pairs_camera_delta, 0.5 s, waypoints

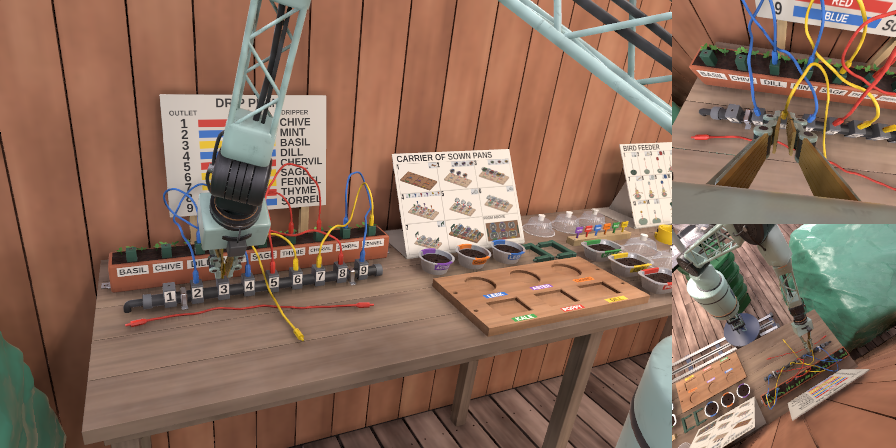R -246 95 1059, -27 51 82, 93 -8 36, 11. Base. Camera 602, 6 -92 -38

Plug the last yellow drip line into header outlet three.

position x=-3 y=+4 z=+8 rotation rx=+0.2 ry=+0.0 rz=+0.0 grip=-11 | base forward=+0 left=+0 turn_left=+0.0
